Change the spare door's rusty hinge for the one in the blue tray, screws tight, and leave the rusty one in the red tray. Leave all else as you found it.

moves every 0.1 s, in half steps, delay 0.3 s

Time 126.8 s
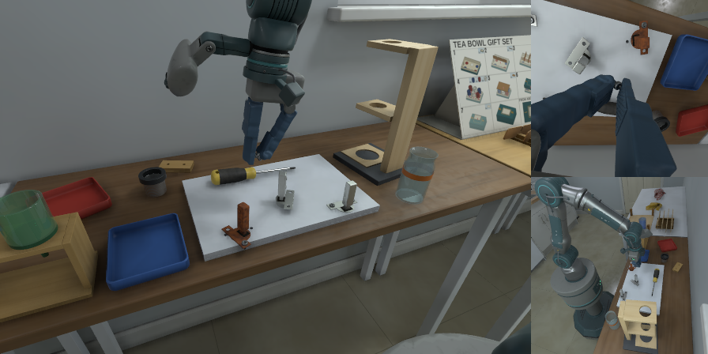C532 R499563367483599497402483486009e541448295

R539520535502542499500
R527514523502528499500
R515508512502514499500
hold
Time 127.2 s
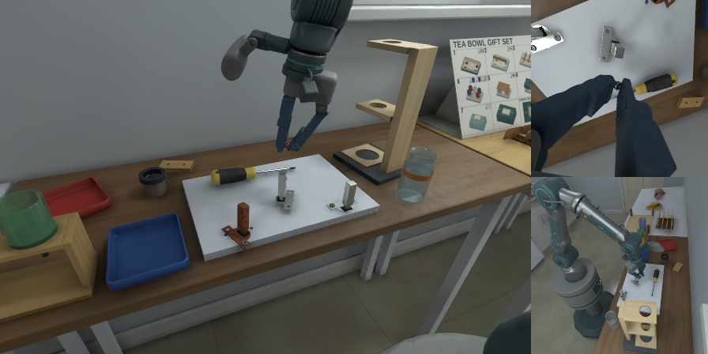C532 R512566380483598505407482532009e543449300

hold
hold
hold
hold
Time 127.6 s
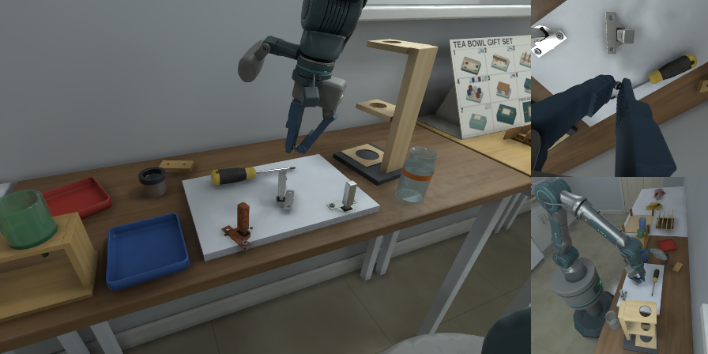C532 R515568382484598507410482541009e544450301

hold
R498496497
hold
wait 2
R498516497
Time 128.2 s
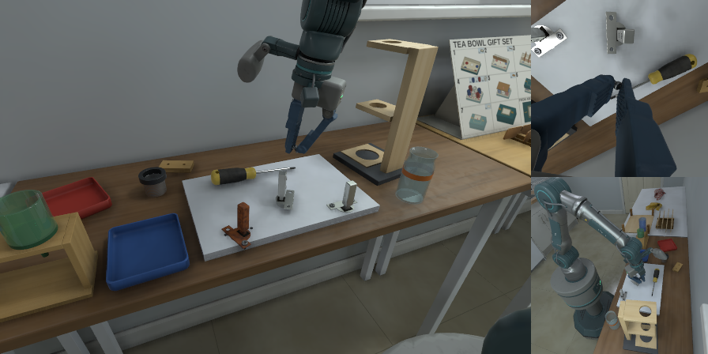C532 R515567382484598507410482541009e544450301

R497534495500502500500
R496550490
R494552487
R493552481
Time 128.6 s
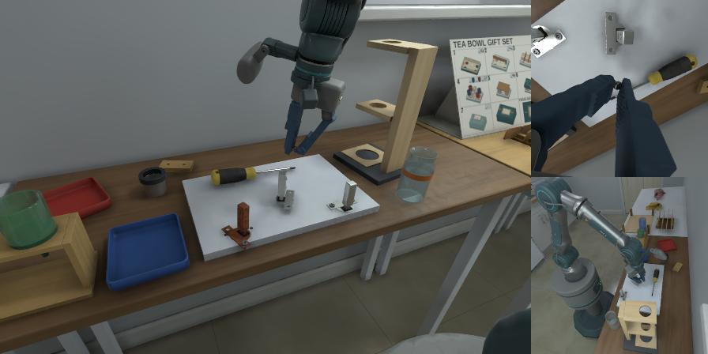C532 R514571382484598507410482541009e543450303

R493546481
R494534487
R497524492
hold
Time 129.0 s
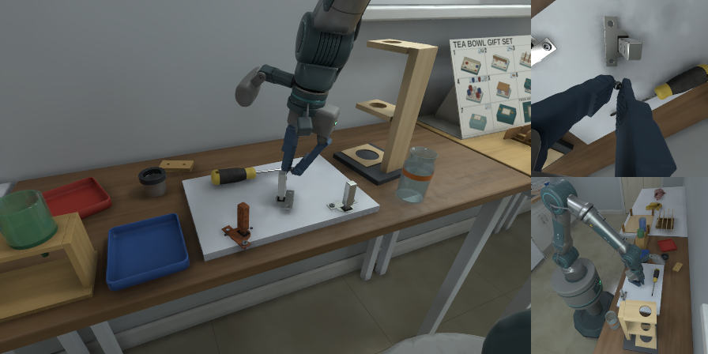C532 R513581379484598507411482541009e541452307

R501504497
hold
hold
hold
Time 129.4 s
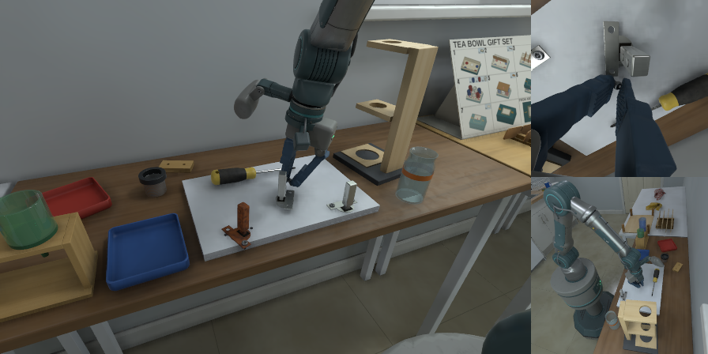C532 R512585378484598508411482541009e541453309

R496498490
R495500484
R495504484
R496506490
hold
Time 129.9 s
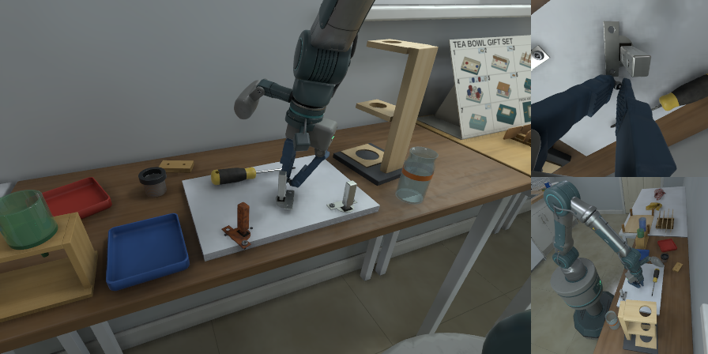C532 R512585377484598507411482541009e540453308

R501500497
hold
hold
hold
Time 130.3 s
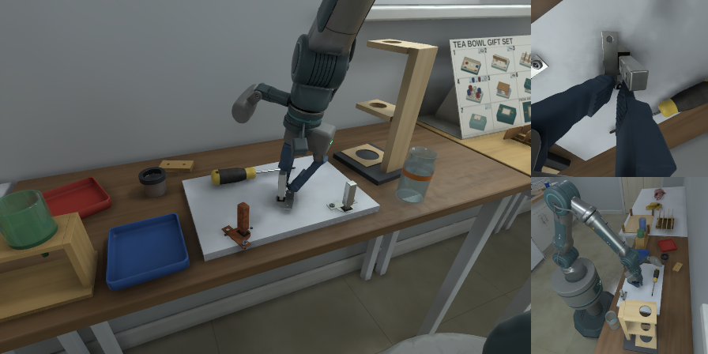C532 R512586376484598507411482541009e540453309

R500500500
hold
R499502498
R501502497
R501504497
hold
